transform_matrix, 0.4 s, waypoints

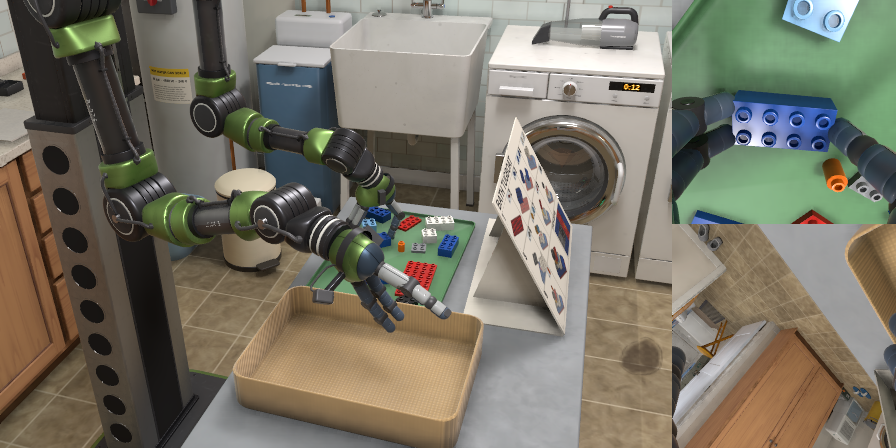R 676 -381 1058, 72 1 -69, -59 53 -60, 126, tips 0 -75 146, 12 74 147, -12 74 147. L 450 186 827, 0 0 -100, 78 63 0, 57, tips 0 37 145, 12 -38 146, -12 -38 146. Base. Camera 871 -1201 1676, -30 82 -49, 94 33 -3
right matrix: -0.362 -0.592 0.720 0.676 -0.846 0.534 0.014 -0.381 -0.393 -0.604 -0.694 1.058; gripper: 0.126; thumb: 0.000 -0.075 0.146; index: 0.012 0.074 0.147; middle: -0.012 0.074 0.147
left matrix: -0.631 0.776 -0.002 0.450 0.776 0.631 0.002 0.186 0.003 0.000 -1.000 0.827; gripper: 0.057; thumb: 0.000 0.037 0.145; index: 0.012 -0.038 0.146; middle: -0.012 -0.038 0.146
base: 0.000 0.000 0.000

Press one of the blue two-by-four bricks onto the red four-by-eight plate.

right matrix: -0.362 -0.592 0.720 0.676 -0.846 0.534 0.014 -0.382 -0.393 -0.604 -0.694 1.058
left matrix: -0.703 0.711 0.021 0.451 0.711 0.703 -0.005 0.181 -0.018 0.011 -1.000 0.862; gripper: 0.042; thumb: 0.000 0.009 0.137; index: 0.012 -0.014 0.141; middle: -0.012 -0.014 0.141
